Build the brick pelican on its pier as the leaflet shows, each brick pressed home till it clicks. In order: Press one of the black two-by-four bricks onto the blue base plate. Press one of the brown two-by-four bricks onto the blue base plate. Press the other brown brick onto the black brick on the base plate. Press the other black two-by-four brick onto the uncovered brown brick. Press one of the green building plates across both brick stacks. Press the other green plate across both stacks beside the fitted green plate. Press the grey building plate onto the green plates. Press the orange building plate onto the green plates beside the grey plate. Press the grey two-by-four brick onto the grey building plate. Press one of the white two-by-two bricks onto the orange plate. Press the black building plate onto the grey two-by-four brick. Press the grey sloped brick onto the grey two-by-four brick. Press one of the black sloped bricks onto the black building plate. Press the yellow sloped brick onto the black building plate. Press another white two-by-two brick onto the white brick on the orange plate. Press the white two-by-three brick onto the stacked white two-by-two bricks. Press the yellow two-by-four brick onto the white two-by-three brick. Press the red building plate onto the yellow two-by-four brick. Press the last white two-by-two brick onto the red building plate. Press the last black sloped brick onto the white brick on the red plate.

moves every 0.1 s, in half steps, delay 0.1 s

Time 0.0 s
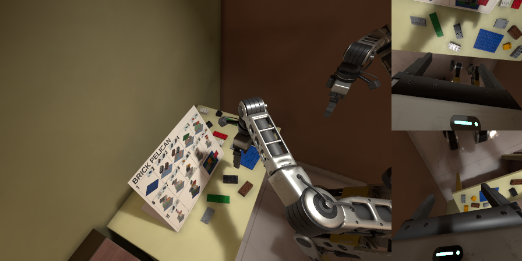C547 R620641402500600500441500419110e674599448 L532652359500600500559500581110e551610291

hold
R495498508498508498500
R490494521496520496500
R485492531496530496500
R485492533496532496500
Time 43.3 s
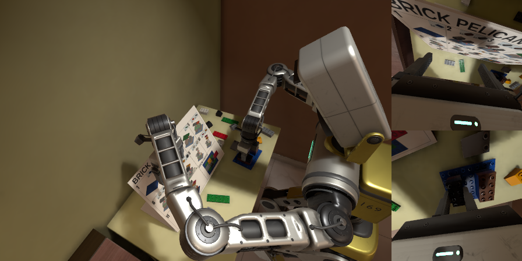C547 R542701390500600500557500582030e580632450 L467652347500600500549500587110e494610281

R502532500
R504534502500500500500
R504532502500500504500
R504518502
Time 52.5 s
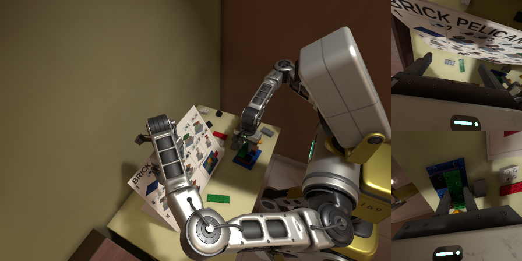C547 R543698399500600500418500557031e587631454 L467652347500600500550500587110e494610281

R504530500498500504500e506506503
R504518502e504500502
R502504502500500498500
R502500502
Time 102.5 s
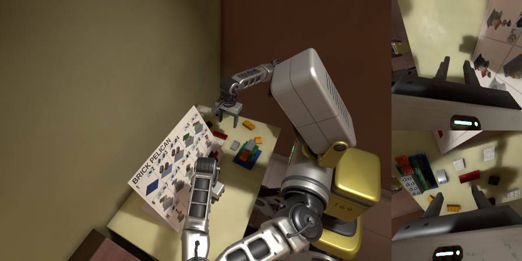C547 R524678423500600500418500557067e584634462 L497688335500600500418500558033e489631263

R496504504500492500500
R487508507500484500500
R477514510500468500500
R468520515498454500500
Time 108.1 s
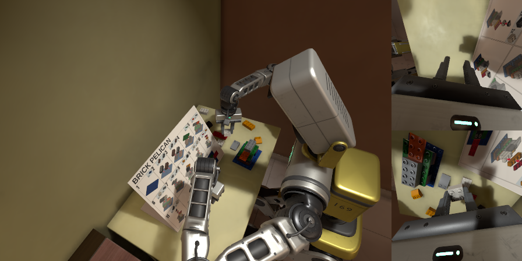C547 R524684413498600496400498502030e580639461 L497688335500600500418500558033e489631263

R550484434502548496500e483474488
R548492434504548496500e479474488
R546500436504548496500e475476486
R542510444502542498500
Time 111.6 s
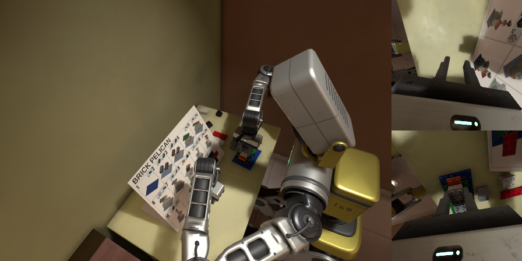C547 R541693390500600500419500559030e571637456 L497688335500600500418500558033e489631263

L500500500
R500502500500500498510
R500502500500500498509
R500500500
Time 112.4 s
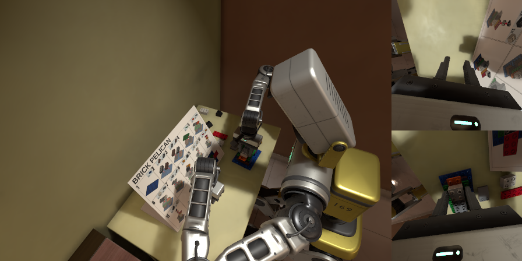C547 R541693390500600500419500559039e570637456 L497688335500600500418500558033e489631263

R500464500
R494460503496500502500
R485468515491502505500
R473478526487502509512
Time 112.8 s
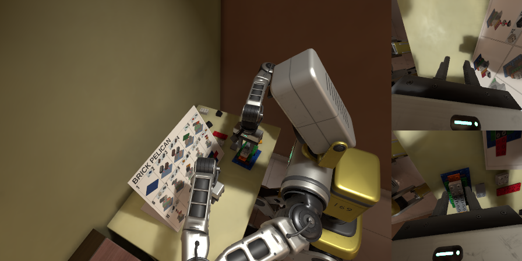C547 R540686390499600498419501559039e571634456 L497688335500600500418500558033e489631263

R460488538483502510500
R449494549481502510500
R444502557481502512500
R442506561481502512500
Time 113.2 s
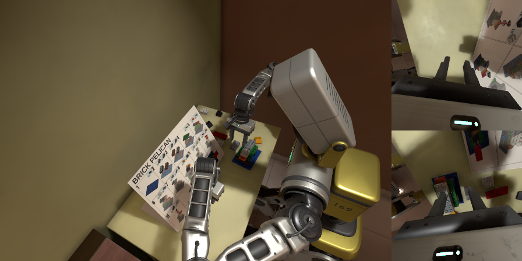C547 R531683399492599486420502560051e581637461 L497688335500600500418500558033e489631263

R442510561479502514500
R442512559479502514500e533526511
R442516557479502514500e527522509
R441518555481502514500
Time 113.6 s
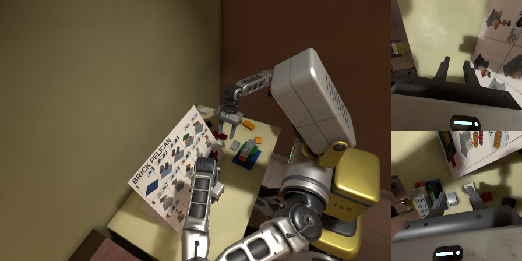C547 R519685412483594471421504561051e589643464 L497688335500600500418500558033e489631263

R437518550481502514500
R433516546483500512500
R428518539485500511500
R423518531489498509500
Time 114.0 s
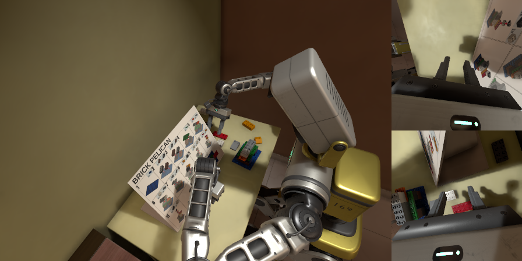C547 R505689422474587458421505560051e589649464 L497688335500600500418500558033e489631263

R421518523493498507500
R420518513497496506500
R417516504502496504500
R416516496504494502500
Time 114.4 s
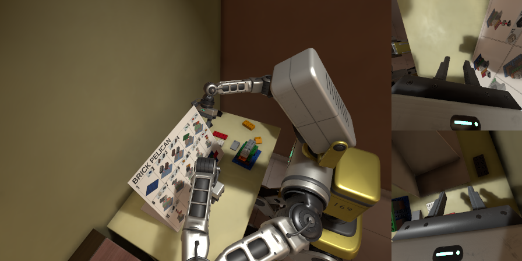C547 R488693427471584453419505558051e578652459 L497688335500600500418500558033e489631263

R417516490508494501500
R421518488510494501500
R429516487508494501500
R443514491506494501500
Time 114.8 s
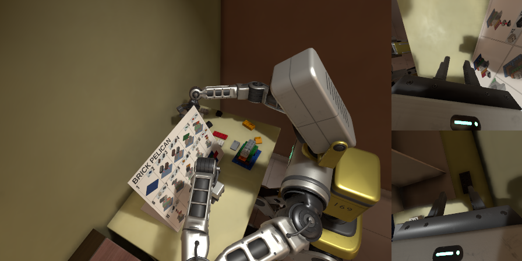C547 R471697425473586456416502555051e560652448 L497688335500600500418500558033e489631263

R461510492
R476506496504498500500
R488502499
R496500500
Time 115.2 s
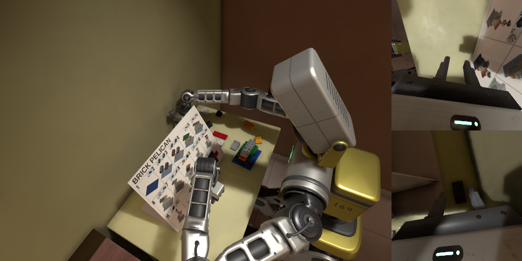C547 R464699424474587457415501552051e550651436 L497688335500600500418500558033e489631263

hold
hold
R500514500
R500530500
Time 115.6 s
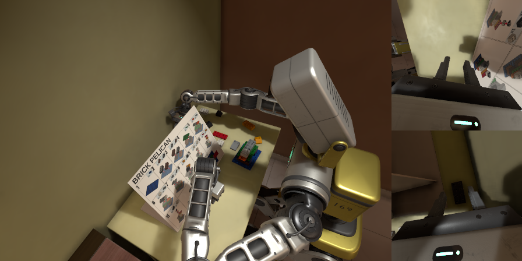C547 R463699423474587457415500552051e549651436 L497688335500600500418500558033e489631263

R500536500
R500532500
R500526500
R498518500
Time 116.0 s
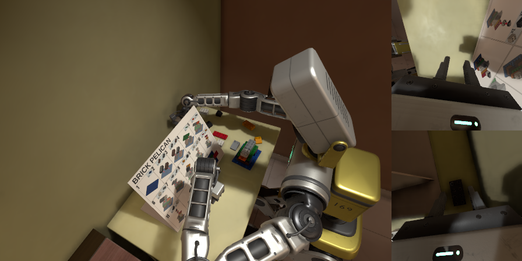C547 R463706424474587457415500552051e549654435 L497688335500600500418500558033e489631263

R500510500
R500504500
hold
hold
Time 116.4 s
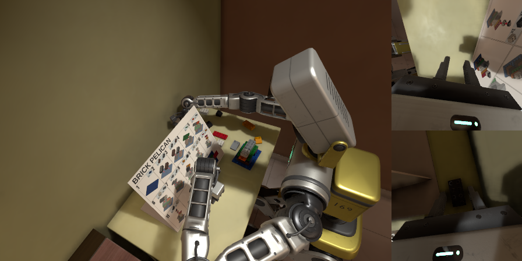C547 R463708424474587457415500552051e549656434 L497688335500600500418500558033e489631263

R500500500500500500460
R500500500500500500460
R500500500500500500460
R500500500500500500490
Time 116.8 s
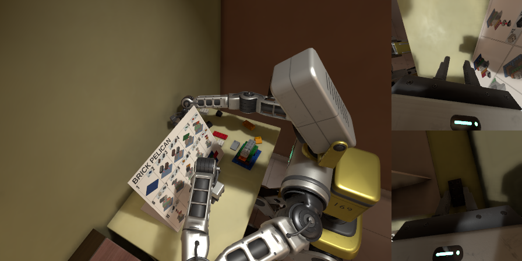C547 R463708424474587457415500552031e548656434 L497688335500600500418500558033e489631263

R500500500500500500490
R500500500500500500490
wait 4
R500484500
R500466500
R500444500
R500428500
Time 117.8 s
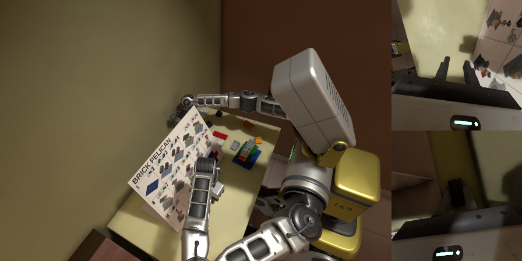C547 R463705424474587458415500552030e549654435 L497688335500600500418500558033e489631263

R502410500
R504398498
R506392501
R506392501
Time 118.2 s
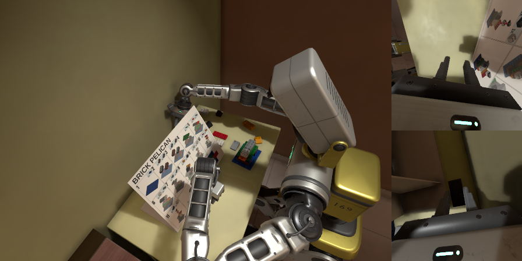C547 R464687424474587458415500552030e549645436 L497688335500600500418500558033e489631263

R508392499
R510394499
R514394499
R518394500
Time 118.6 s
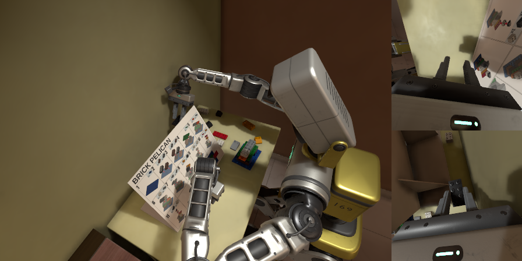C547 R466664424474587458415500552030e549633434 L497688335500600500418500558033e489631263

R526396502
R536400501
R550412503
R562428504
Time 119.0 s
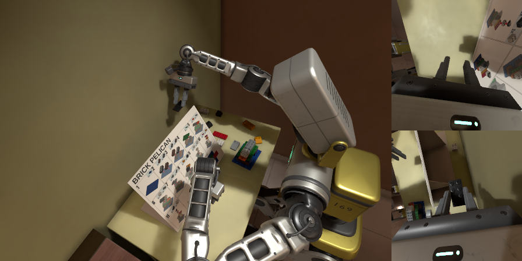C547 R471641424474587458415500552030e550621431 L497688335500600500418500558033e489631263

R570460505
R576490503
R582522504e581528582
R586546504
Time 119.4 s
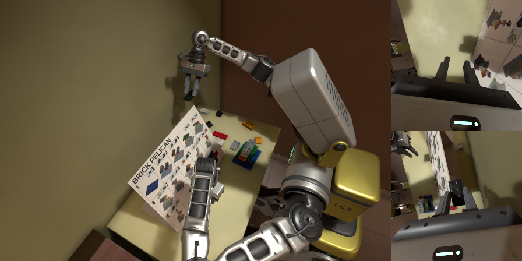C547 R485632425474587458415500553030e562620445 L497688335500600500418500558033e489631263

R582568504
R572582503
R560590504
R552594503
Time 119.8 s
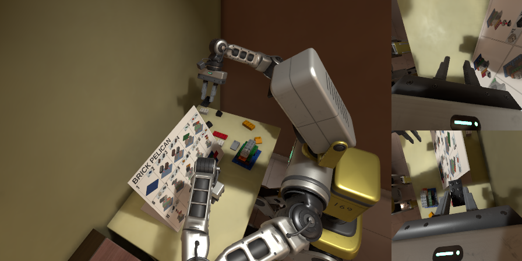C547 R502644426473587458415500553030e580630459 L497688335500600500418500558033e489631263

R542588502
R532574501
R522556502
R516542502
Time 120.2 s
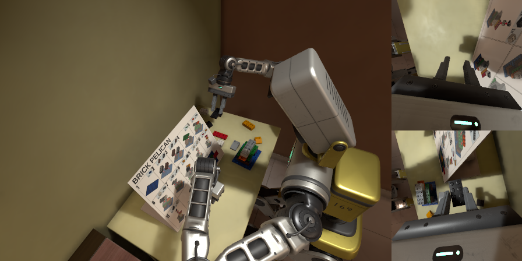C547 R512662426474587457415500552030e592639465 L497688335500600500418500558033e489631263

R510526501
hold
R500502500
hold
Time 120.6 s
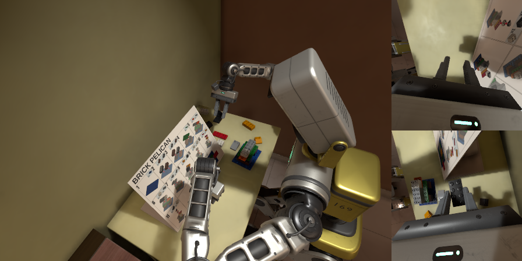C547 R514668426474587457415500552030e595642466 L497688335500600500418500558033e489631263

hold
hold
hold
R500498500
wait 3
B498500500
B488500500
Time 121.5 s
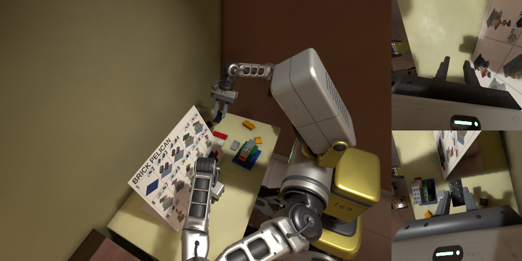C547 R514668426474587457415500552030e595642466 L497688335500600500418500558033e489631263

R500500500 B474500500
B464500500
B467500500
B481500500
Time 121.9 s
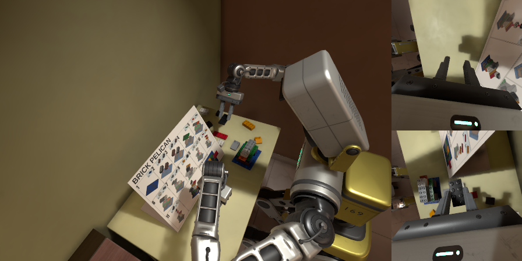C547 R522668422474587457415500552030e603642461 L505688331500600500418500558033e497631259

hold
hold
hold
hold
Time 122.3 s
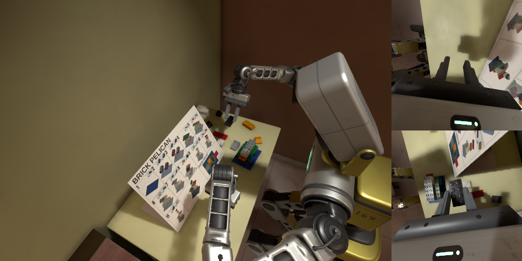C547 R526668419474587457415500552030e607642459 L509688328500600500418500558033e501631256

hold
R498508482500494500500 L495488491
R496518461500488500500 L490470481
R494530439500480500500 L479446464
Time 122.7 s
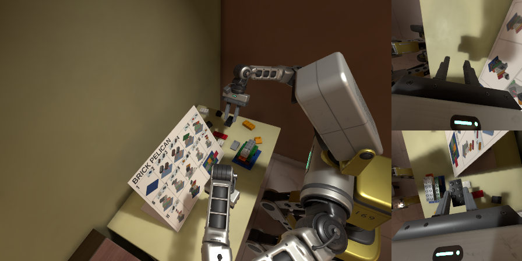C547 R525669418475587457414500551030e606642459 L508687328500600500418500558033e501631256

R493538423500472500500 L473430451
R493546409500464500500 L467430443
R491550401500460500500 L467442443
R492554399500456500500 L474466453
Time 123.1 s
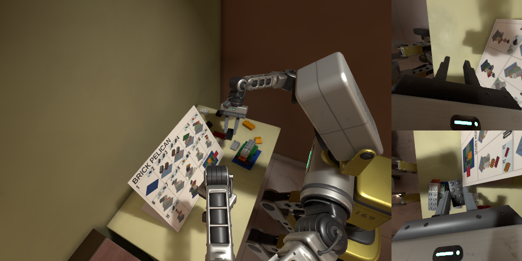C547 R524676403484587453406500533030e597646456 L503674318500600500418500558033e507630247

R492554399500456500500 L483488468
R491558401500456500500 L492500483
R493558405498458500500e428526451
R494558415498464502500e438522452 L498500500
